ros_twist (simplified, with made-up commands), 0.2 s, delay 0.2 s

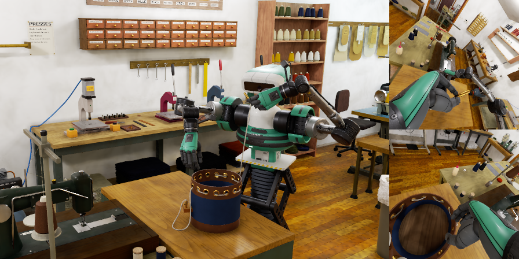R 592 -51 1118, -27 16 -95, 94 25 -23, 36, tips 15 20 124, 21 71 125, 4 72 126, -12 72 122, -27 74 110. L 445 108 1394, -33 -88 -34, -93 24 28, 0, tips 15 -37 125, 16 -56 126, 7 -45 63, -10 -43 56, -22 -41 51. Base. Camera 2010 835 1708, -81 -52 -25, -54 84 2

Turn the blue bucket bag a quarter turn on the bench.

right_twist: {linear: {x: 0.054, y: 0.076, z: -0.026}, angular: {x: -0.17, y: -0.20, z: -0.03}}
right_gripper: {position: 0.033}
right_thumb: {thumb_x: -0.005, thumb_y: -0.005, thumb_z: 0.000}
right_index: {index_x: 0.000, index_y: 0.010, index_z: 0.001}
right_middle: {middle_x: 0.000, middle_y: 0.000, middle_z: 0.000}
right_ring: {ring_x: 0.000, ring_y: 0.000, ring_z: 0.000}
right_little: {little_x: 0.000, little_y: 0.000, little_z: 0.000}
left_twist: {linear: {x: 0.045, y: 0.115, z: -0.238}, angular: {x: 0.67, y: 0.09, z: 0.30}}
left_gripper: {position: 0.000}
left_thumb: {thumb_x: 0.000, thumb_y: 0.000, thumb_z: 0.000}
left_index: {index_x: 0.000, index_y: 0.000, index_z: 0.000}
left_middle: {middle_x: 0.000, middle_y: 0.000, middle_z: 0.000}
left_ring: {ring_x: 0.000, ring_y: 0.000, ring_z: 0.000}
left_little: {little_x: 0.000, little_y: 0.000, little_z: 0.000}
cmd_vel: {linear: {x: 0.000, y: 0.000}, angular: {z: 0.00}}
